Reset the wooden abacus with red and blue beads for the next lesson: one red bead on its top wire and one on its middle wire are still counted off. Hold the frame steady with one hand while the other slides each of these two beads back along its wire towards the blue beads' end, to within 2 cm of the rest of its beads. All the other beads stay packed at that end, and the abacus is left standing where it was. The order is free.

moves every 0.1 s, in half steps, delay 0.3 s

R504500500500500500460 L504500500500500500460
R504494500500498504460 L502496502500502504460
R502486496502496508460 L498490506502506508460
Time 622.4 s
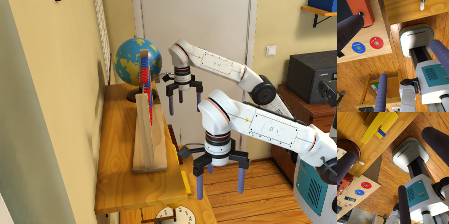C529 R507651533500600500485500599116e592637544 L525651413500600500485500599116e610637422

R502474492502494516460 L496478510504510516460
R498462488503492524460 L488470512507514524460
R498454488503492528463 L486464514507518530460
R494452486505490530500 L482462517507518532460
R490454486505490530500 L479462517507518532476
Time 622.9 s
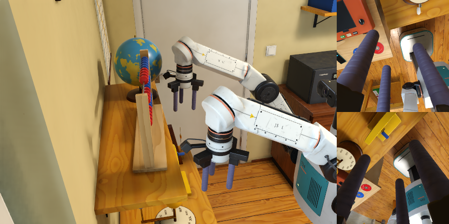C529 R506647531492600501481497598067e594635543 L524648415492600503491497599059e613636421

R486452486503490530500 L476464515507518530500
R484452486503490530500 L476462515507518530500
R484450486505490530500 L477462517507520532500
R484450486505490530500 L477462517507520532500
R484450486503488528500 L475462517507518530500
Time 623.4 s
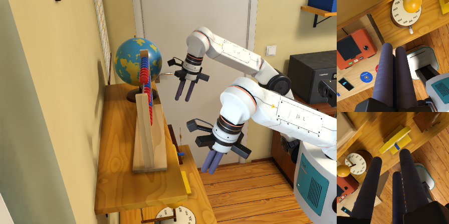C529 R503634527465593503474487596036e605630544 L518638419466593513510490599008e622631418

R480450489503488528500 L475464517509518530500
R476450489505490530500 L473466517509518530500
R476448489505490530500e518494497 L473464517507518532500
R476448487503490530500e514496500 L473464517507518532500
R474448489503490530500 L473464517509518530500
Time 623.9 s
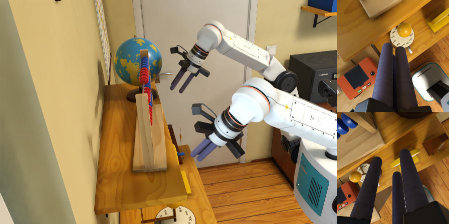C529 R497621523441581502470476592036e611627545 L510629423445579527531489594008e629630413

R472448491505490530500 L469466517509520530500
R468448489505490530500e501498518 L467466517507520530500
R468448487503488530500e495500522 L468466515507518530500
R474456493503490526500 L474470515507514526500
R482468497503494518500 L482478511507510520500
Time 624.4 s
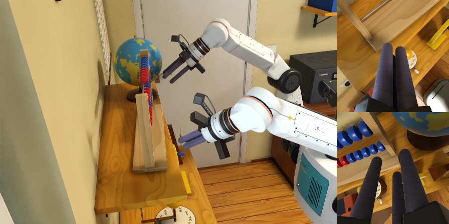C529 R489607520421561499470463588036e615626545 L501619428432559544550494586008e630631407

R492480498500496512500 L492486506504506512500
R498492500
hold
hold
hold
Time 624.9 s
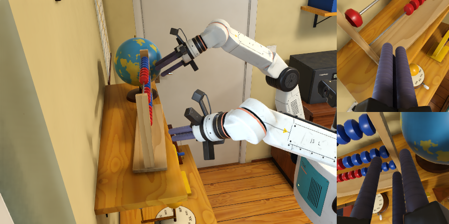C529 R483598517412547494471456585036e614626548 L495614430428544553559500581008e627634401

hold
hold
R504498504 L504498504
L504498506
hold
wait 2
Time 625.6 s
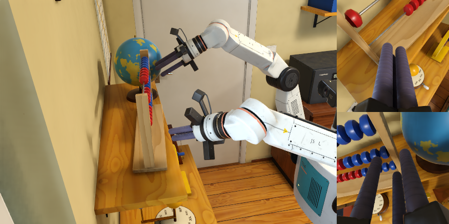C529 R483598518412547494471456585036e615626549 L496614430428544553559500581008e628634401

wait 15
L504496502
R502488502e492492496 L504488502e492494498
R504474502e492478496 L502474502e492480498
R504462502e492466498 L502462502e492468500
R504450504e486464494 L504452502e488464504
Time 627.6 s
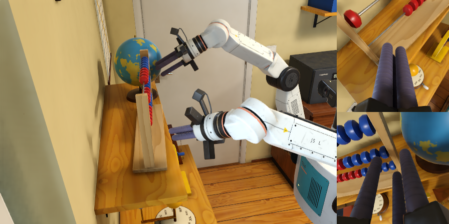C529 R483598518412547494471456585036e615626549 L496613430428544553559500581008e628634401

R502448504e482466493 L504448502e486462506
R502456502e488464496 L502454502e488464504
R502460502e494462498 L502460502e492464500
R504462502e496462500 L502462502e496464498
R504460502e494462498 L504460502e494462500
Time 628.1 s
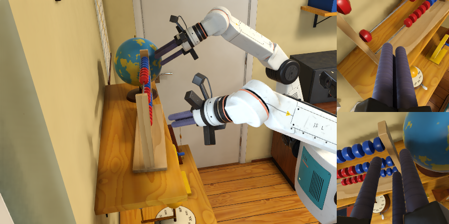C529 R483586518412547494471456585036e613617548 L496602430428544553559500581008e627625402

R504458502e494462498 L504460502e494462500
R504458502e492462498 L502458502e492462500
R502462502e496462500 L502460502e494462500
R502472502e504458504 L502470502e502460496
R504486504e504474502 L504486502e502476496
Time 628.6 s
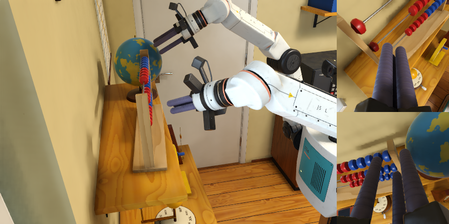C529 R483575518412547494471456585036e613606548 L496591430428544553559500581008e627614402

Re496494500
hold
R500498502
hold
hold
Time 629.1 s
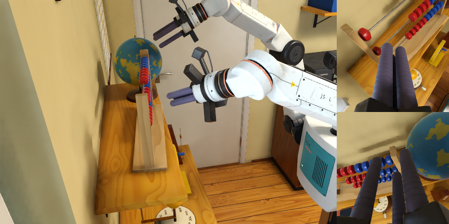C529 R484571518412547494471456585036e615598549 L496586430427544553559500581008e628606401

hold
hold
hold
hold
hold
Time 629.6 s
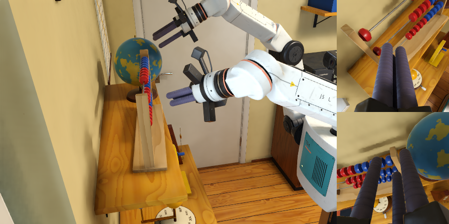C529 R483571518412547494471456585036e615598549 L496586430428544553559500581008e628606401

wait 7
R500500502 L502498502
R484504500500502500500 L494498500500502500500
R466510497 L488498498
R454520497 L482502499
R452526499 L484502500
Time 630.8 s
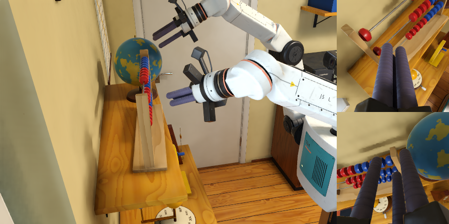C529 R483571518412547494471456585036e615598549 L496586430428544553559500581008e628607401

R458522501 L488498502
R468516501 L492498504
R480510501 L492498502
R488506500500500500474 L492500500
L492500502
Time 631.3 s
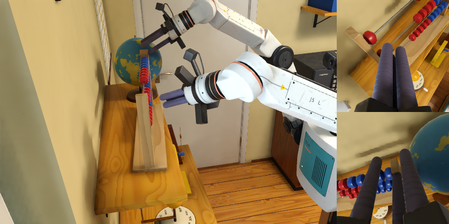C529 R471576517412547495471456585036e604602546 L491587429428544554560500580008e622609402

R500502500 L494498502
R504498502
hold
hold
hold
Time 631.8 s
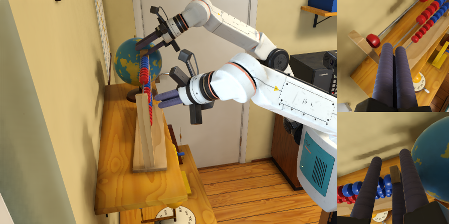C529 R467578516412547495471456585036e600604545 L488587429428544554560500580008e618610404

hold
hold
hold
hold
hold
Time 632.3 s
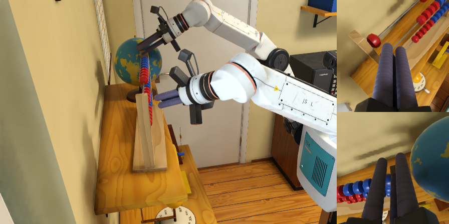C529 R467578516412547495471456585018e600604545 L488587429428544554560500580008e618610404

L496500502
L488500502498500502500
L486500502
L488498502
L490498502
L494498506
L498498516
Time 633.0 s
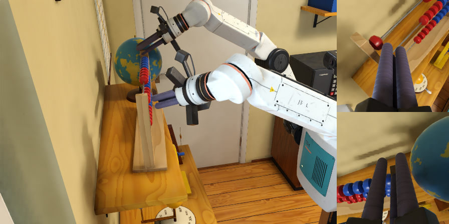C529 R467578516412547495471456585018e600604545 L486587429428544554560501580008e615611405

L499498528
L500498552
L498500574
L497500584
L497498582
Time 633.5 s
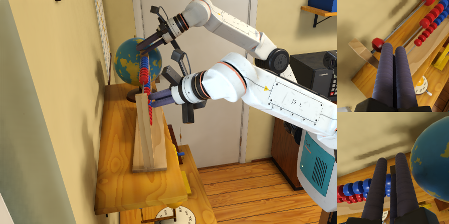C529 R467578516412547495471456585018e600604545 L484587432428544554560501580008e612612407

L499498582
L498500578
L500498558
L501498536
L508498516
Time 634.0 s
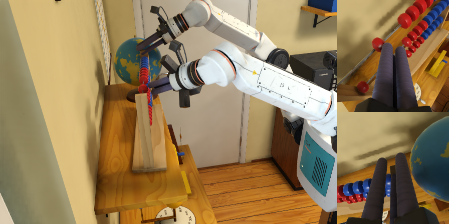C529 R467578516412547495472456585018e600604545 L482587453428544553560501580008e614609416

L516500504
L528502489
L535508475
L535518453
L528532433
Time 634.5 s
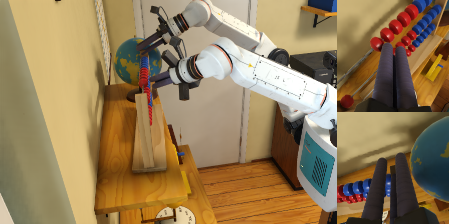C529 R467578516412547495472456585018e600604545 L483587462428544553560501580008e615607420

L519544417
L511550414
L501550418
L496542428
L490528450
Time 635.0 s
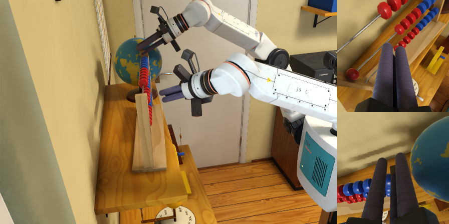C529 R467578516412547495471456585018e600604545 L490594447427543553560501580008e627605406

L489514472
R502500504 L494504490
L500498498
hold
L504498504
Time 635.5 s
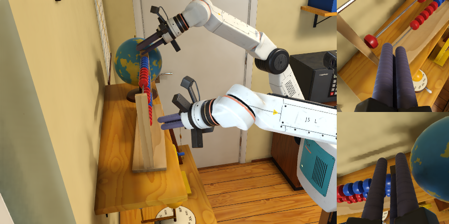C529 R467578516412547495471456585018e600604545 L488605430428544554560501580008e628609396

hold
hold
hold
hold
L492498502
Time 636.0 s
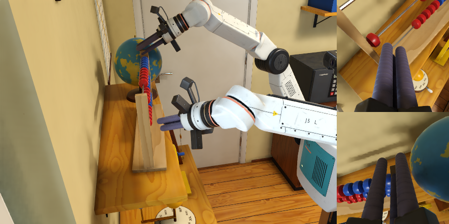C529 R467578516412547495471456585018e600604545 L488605429428544553560501580008e628609395

L484498502502500498500
L482498503
L486496502
L490498504
L494498506
L498498516
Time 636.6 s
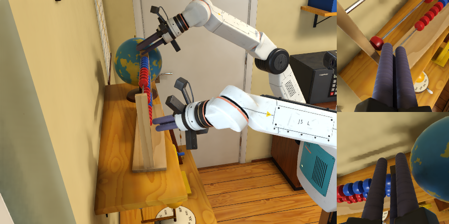C529 R467578516412547495471456585018e600604545 L485605429428544554560499580008e623610397

L499498530
L498498554
L496498572
L497498582
L497498584
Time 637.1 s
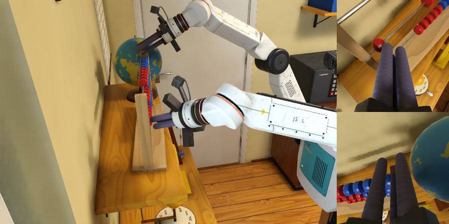C529 R467578517412547495472456585018e600604545 L483605434428544554560499580008e622610399

L497498584
L498498580
L500500560e489494536
L501498536e493496524
R502500502 L506498516
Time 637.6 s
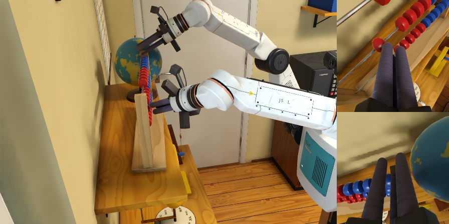C529 R467578517412547495472456585018e600604545 L482604453428544554560500580008e621607408

L514498506
L526494497
L536490493
L534490491
L524492493
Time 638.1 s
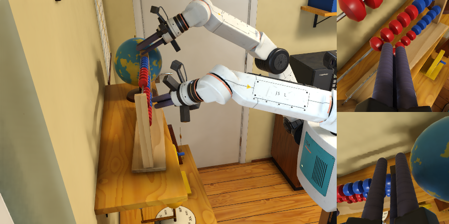C529 R467578517412547495472456585018e600604545 L483605462428544554560500580008e622605413

L514496496
hold
L502498502
hold
hold
